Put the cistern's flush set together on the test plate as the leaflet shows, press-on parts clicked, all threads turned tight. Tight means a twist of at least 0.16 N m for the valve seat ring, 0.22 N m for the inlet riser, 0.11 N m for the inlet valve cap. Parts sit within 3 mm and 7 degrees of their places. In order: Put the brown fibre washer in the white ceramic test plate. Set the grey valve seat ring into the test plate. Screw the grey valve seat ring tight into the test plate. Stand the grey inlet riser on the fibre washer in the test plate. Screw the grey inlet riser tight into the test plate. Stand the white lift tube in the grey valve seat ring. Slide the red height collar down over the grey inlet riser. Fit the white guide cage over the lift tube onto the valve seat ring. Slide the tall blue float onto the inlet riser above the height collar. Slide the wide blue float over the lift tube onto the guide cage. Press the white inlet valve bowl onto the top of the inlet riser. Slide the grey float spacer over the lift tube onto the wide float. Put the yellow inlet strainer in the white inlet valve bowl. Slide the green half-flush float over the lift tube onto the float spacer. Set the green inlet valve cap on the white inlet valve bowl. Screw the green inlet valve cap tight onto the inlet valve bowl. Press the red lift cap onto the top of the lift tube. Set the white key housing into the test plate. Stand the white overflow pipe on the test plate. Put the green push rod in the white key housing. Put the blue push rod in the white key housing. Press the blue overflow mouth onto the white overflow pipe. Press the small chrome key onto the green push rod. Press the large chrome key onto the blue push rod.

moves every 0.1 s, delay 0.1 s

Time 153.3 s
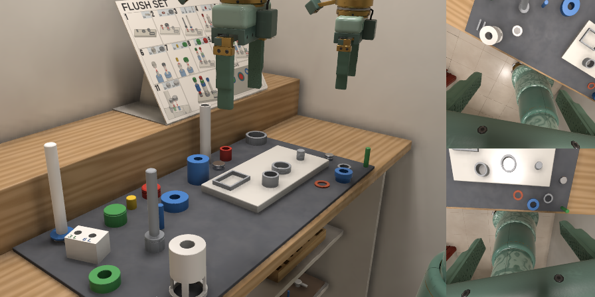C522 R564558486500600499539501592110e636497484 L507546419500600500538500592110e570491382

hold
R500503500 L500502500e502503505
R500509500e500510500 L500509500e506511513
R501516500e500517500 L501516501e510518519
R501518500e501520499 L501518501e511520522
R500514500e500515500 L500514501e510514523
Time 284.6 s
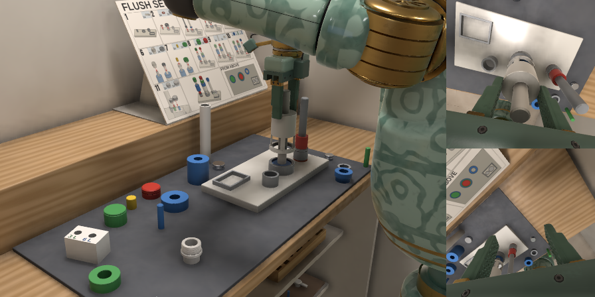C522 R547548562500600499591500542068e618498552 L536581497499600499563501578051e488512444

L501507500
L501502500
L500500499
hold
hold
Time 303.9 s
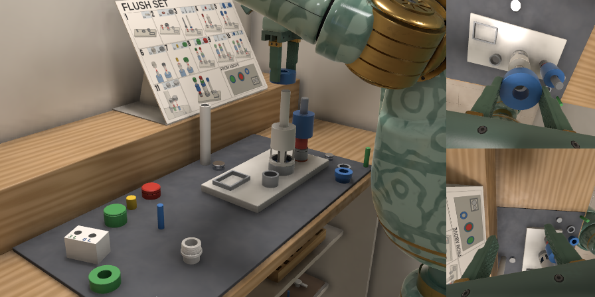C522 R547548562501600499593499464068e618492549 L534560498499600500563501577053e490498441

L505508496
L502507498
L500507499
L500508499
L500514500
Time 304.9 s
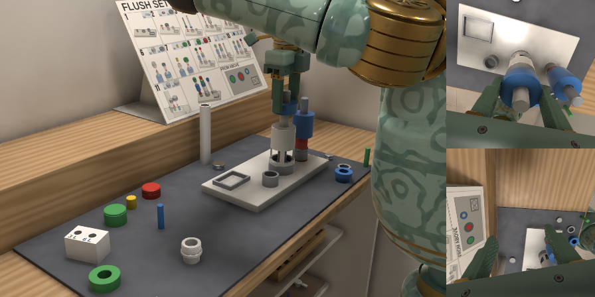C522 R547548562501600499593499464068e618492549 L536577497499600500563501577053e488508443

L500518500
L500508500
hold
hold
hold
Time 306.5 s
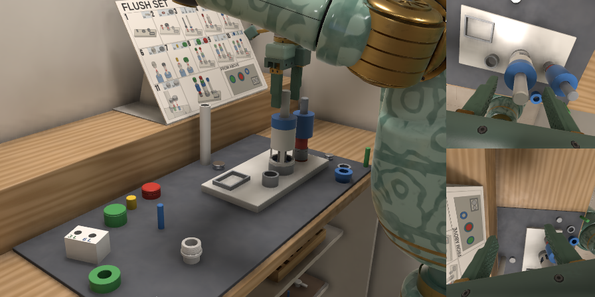C522 R547548562501600499593499464068e618492549 L536569497499600500564500577066e488505443

L484469472500500499497e489487466
L476491461
L472511456499500500495
L472522455
L471527458
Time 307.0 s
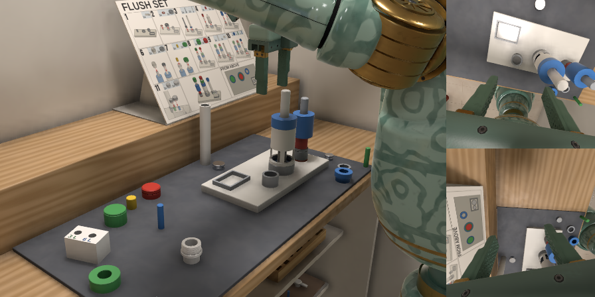C522 R547548562501600499593499464068e618492549 L525562480500600501563499577061e482500424

L470529459
L469529460499500501497
L469528460
L469527460
L470527459
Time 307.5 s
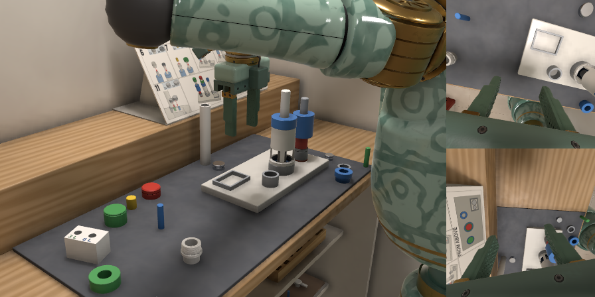C522 R547548562501600499593499464068e618492549 L509576460499600501564500577058e477513397

L471527457499500500496
L473526456
L475526456
L477526455
L481526454500499501497
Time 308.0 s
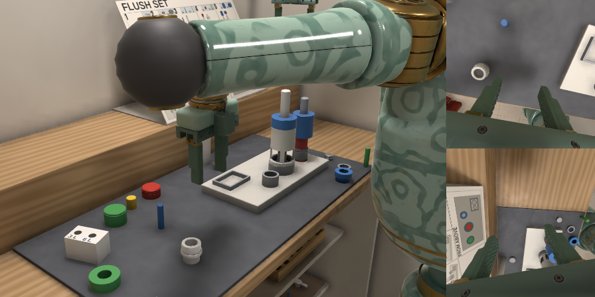C522 R547548562501600499593499464068e618492549 L494590438500600500564500577054e485524369

L487527453
L493525460
L496521474
L497515487
L498507495
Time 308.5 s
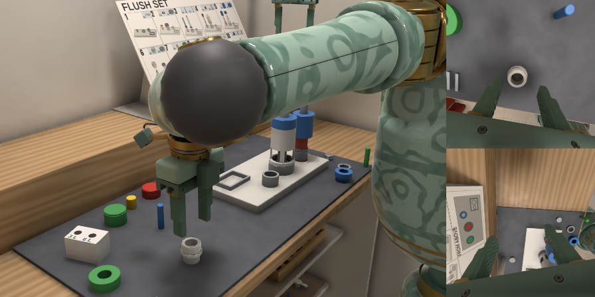C522 R547548562501600499593499464068e618492549 L489603420500600500563500578051e498526351

hold
hold
hold
L501507501
L501515501
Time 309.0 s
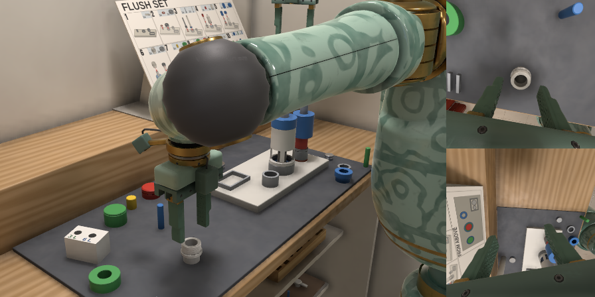C522 R547548562501600499593499464068e618492549 L488604419499600500563500578051e498526350

L500520500499501501500
L500521500
L500516500
L501509500
hold
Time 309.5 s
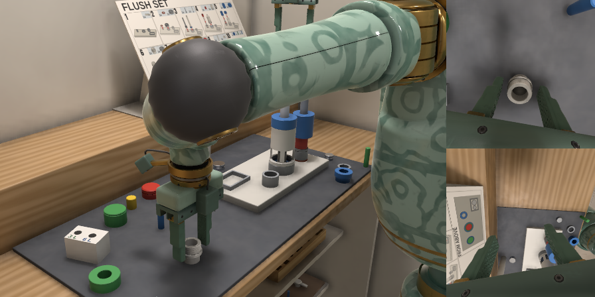C522 R547548562501600499593499464068e618492549 L488613420499600499564501577051e495527354

hold
hold
L500499500501500500460
L500499500500500500460
L500500499500500500460
L500500500500500500490
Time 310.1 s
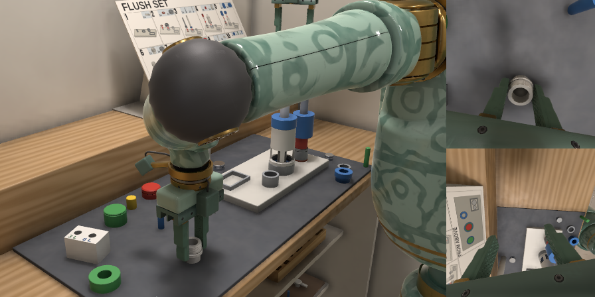C522 R547548562501600499593499464068e618492549 L489614420499600500564501577034e495527354

L500496502500500500490
L500489505500500500490
L500484513
L499484522
L498485530
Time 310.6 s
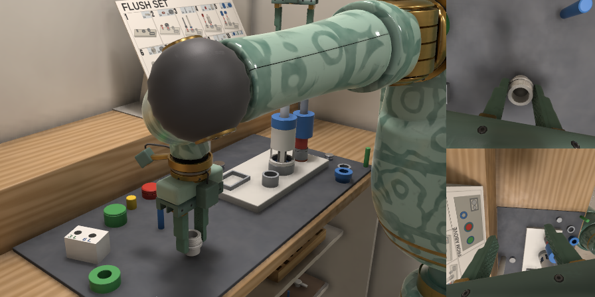C522 R547548562501600499593499464068e618492549 L489610422499600500564501577034e494527355

L498485534
L499483539
L500480545e477493541
L501478550
L502477551
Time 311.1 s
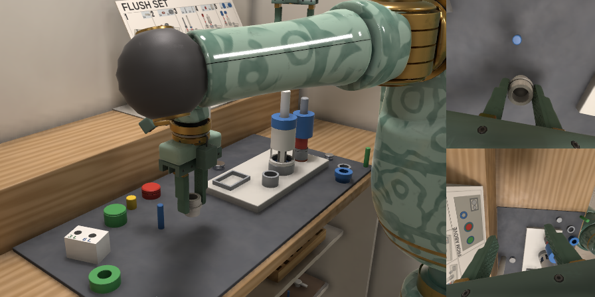C522 R547548562501600499593499464068e618492549 L488601441499600499564501577034e484526371

L505478551
L508477550
L512476550
L516476548501500500500
L520476546
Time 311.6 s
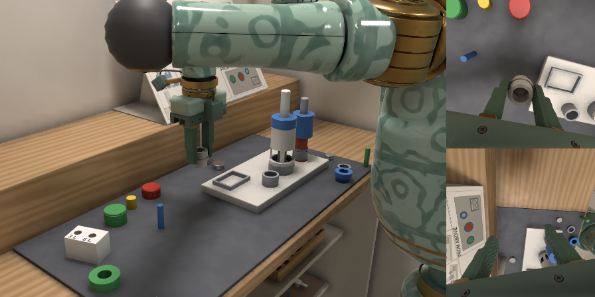C522 R547548562501600499593499464068e618492549 L491590467499600499564502577034e477520398

L524475544
L529474542
L533475538
L536476535
L539476533
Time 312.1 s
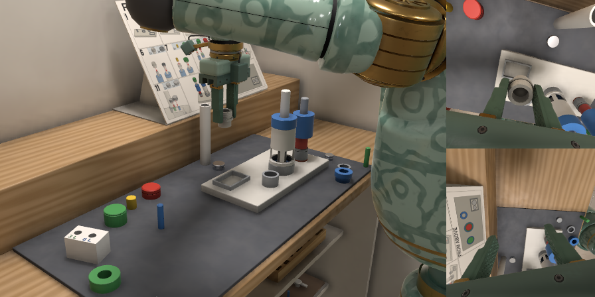C522 R547548562501600499593499464068e618492549 L505577489498600499564502577034e479511422

L541477530
L544477528
L545479525
L547480524
L548484523501500499500
